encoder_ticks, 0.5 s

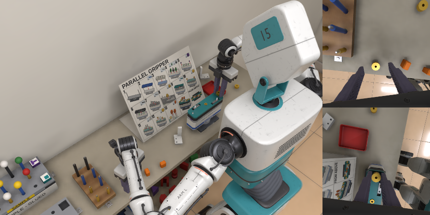R joints 114 35 -105 116 -72 81 163, 380 -117 990, 0 0 -100, -100 -7 0, 24. L joints 122 108 -122 127 82 -95 41, 275 450 896, 0 -1 -100, 33 -94 1, 67. Torso joints 359. Base. Camera -320 747 2070, 54 -40 -74, -60 -80 0
3349,2448,855,3367,1225,2970,3898,24,3436,3273,662,3489,2984,972,2511,67,359,0,0,2048

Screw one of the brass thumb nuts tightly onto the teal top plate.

3350,2447,857,3366,1228,2972,3900,39,3436,3273,661,3489,2985,973,2511,67,360,0,0,2048
